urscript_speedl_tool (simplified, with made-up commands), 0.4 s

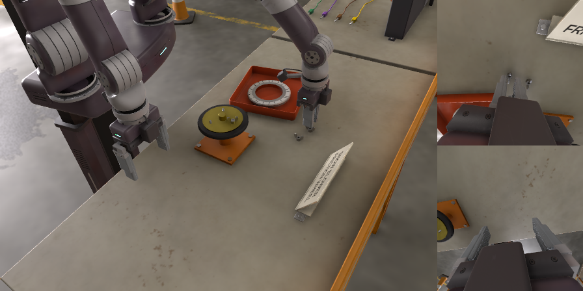R -208 567 565, 0 100 0, -57 0 -82, 94. L 202 706 817, 1 100 0, -61 0 -79, 18. Base. Camera 750, -6 69 72, 100 9 0

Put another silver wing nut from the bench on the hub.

right: speedl(in_tool([0.000, 0.000, 0.000, 0.00, 0.00, 0.00]), a=5)
right: rq_move(1)
left: speedl(in_tool([0.001, -0.003, 0.034, 0.00, 0.00, 0.00]), a=5)
left: rq_move(206)
set_base([0.000, 0.000, 0.000])
